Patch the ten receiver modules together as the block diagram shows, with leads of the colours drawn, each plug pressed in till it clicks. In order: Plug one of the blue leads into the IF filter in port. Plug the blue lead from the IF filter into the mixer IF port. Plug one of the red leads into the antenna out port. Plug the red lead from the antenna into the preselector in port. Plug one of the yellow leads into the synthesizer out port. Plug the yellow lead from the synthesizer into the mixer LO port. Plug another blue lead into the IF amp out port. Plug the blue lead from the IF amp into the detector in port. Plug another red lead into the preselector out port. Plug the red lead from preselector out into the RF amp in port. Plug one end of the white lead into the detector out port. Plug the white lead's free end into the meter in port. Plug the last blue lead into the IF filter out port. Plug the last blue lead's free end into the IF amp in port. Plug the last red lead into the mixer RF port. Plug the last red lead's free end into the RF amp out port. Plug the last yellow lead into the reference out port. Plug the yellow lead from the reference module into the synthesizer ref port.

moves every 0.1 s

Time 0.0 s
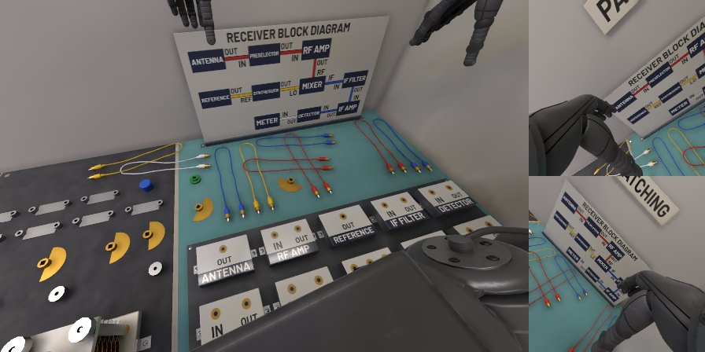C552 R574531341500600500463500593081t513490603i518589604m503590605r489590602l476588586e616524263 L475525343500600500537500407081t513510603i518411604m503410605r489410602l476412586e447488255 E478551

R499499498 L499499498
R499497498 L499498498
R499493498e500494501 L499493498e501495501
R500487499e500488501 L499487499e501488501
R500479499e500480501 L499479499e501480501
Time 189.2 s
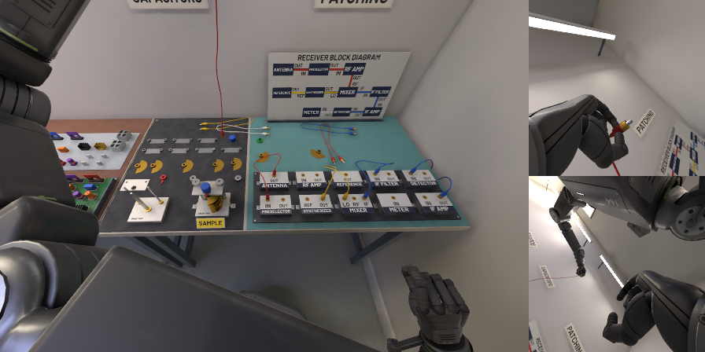C554 R561593270486492599460409487012t514522590i514557591m505536563r492534555l482533550e553606163 L473513386560564548450577460001t515472590i516453591m505462553r492464547l482465543e399542305 E516553

E398500
E399500
E423500
hold
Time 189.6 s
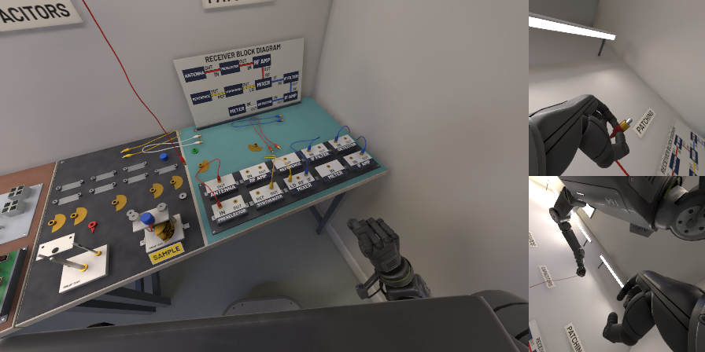C554 R542593289452492587467409473012t514522590i514557591m505536563r492534555l482533550e572606186 L420513367539564566467577445002t516472590i516454591m505462553r492464547l482465543e379542265 E496553

hold
hold
hold
hold
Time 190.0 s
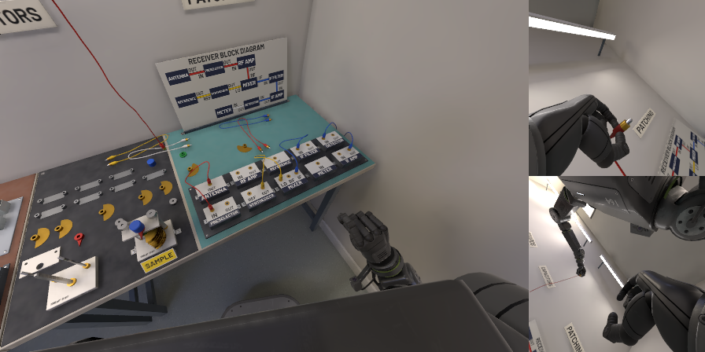C554 R538593292446492584469409471012t514522590i514557591m505536563r492534555l482533550e575606191 L410513361534564569471577443002t516472590i516454591m505462553r492464547l482465543e377542256 E492553

hold
hold
hold
hold
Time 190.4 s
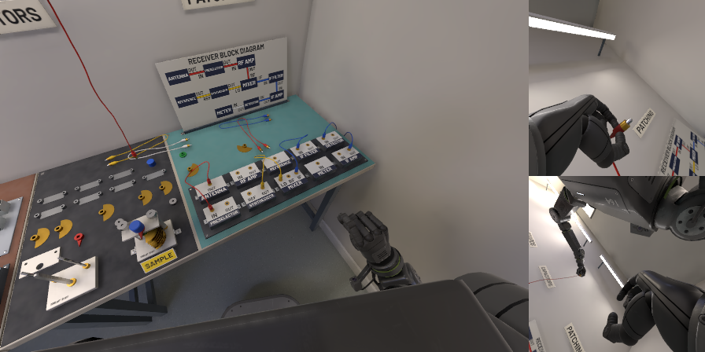C554 R538593292446492584469409471012t514522590i514557591m505536563r492534555l482533550e575606191 L410513361534564569471577443002t516472590i516454591m505462553r492464547l482465543e377542256 E492553

hold
hold
hold
Lt501487494i503513491
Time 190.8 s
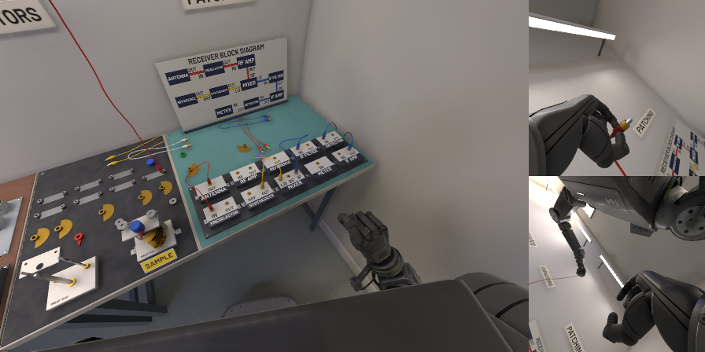C554 R538593292446492584469409471012t514522590i514557591m505536563r492534555l482533550e575606191 L410513361534564569471577443002t516472590i516454591m505462553r492464547l482465543e377542256 E492553

hold
hold
hold
hold
